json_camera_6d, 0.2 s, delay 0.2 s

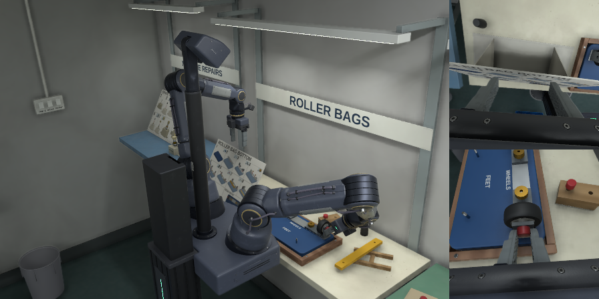R 408 314 1660, -36 45 82, 82 -26 51, 18. L 66 -38 1989, 6 92 38, 57 28 -77, 77. Base. Camera 1030, -6 -92 -38
{"right": {"position": [0.408, 0.314, 1.660], "rotation": [-0.444, -0.853, 0.273, 0.819, -0.262, 0.511], "gripper": 0.018}, "left": {"position": [0.066, -0.038, 1.989], "rotation": [0.817, -0.268, 0.511, 0.574, 0.280, -0.770], "gripper": 0.077}, "base": [0.000, 0.000, 0.000]}

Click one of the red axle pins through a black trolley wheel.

{"right": {"position": [0.409, 0.314, 1.658], "rotation": [-0.446, -0.853, 0.273, 0.818, -0.264, 0.512], "gripper": 0.009}, "left": {"position": [0.065, -0.038, 1.990], "rotation": [0.817, -0.269, 0.511, 0.574, 0.281, -0.770], "gripper": 0.077}, "base": [0.000, 0.000, 0.000]}
